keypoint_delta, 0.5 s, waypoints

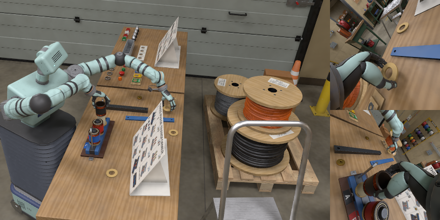R -294 1094 1564, 0 100 0, 90 0 43, 51, tips 13 8 105, 18 72 105, 3 72 105. L 88 1224 1765, -1 100 0, -83 0 56, 53, tips 13 -7 105, 18 -73 106, 3 -72 105. Base. Camera 2085, 3 58 82, 100 -6 0

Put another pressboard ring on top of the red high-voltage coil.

R500557500513501507487501494t501516498i499488499m500495499 L500500500512500492488500508t501494500i500504500m500502500 B500500500
